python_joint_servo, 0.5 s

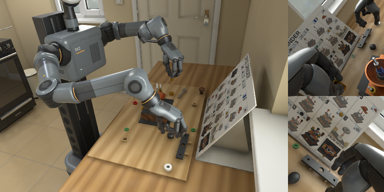R joints 62 51 -43 75 65 -66 15, 751 -255 108, 0 1 -100, 96 26 0, 37, tips 17 20 124, 26 74 125, 6 74 125, -13 40 67. L joints 83 49 -62 102 66 -75 53, 631 7 193, 0 -1 -100, -94 33 0, 6, tips 17 -35 123, 24 -56 125, 6 -58 125, -13 -42 56. Torso joints 584. Base. Camera 1003 -778 610, -48 71 -52, 85 53 -7
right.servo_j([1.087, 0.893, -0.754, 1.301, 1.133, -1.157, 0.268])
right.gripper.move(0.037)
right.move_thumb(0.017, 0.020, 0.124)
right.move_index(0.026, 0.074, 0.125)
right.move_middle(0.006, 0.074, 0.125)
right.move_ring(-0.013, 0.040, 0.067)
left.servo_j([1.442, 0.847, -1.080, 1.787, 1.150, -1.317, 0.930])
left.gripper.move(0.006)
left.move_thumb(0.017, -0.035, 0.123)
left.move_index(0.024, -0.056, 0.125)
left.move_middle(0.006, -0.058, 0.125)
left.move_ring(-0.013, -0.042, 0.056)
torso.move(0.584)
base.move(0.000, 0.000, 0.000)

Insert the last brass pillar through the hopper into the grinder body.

right.servo_j([1.140, 0.804, -0.777, 1.001, 1.146, -1.070, 0.125])
right.move_ring(-0.013, 0.040, 0.066)
left.servo_j([1.711, 0.466, -1.156, 1.500, 1.097, -1.623, 1.415])
left.gripper.move(0.000)
left.move_thumb(0.018, -0.044, 0.120)
left.move_index(0.024, -0.052, 0.123)
left.move_middle(0.006, -0.053, 0.122)
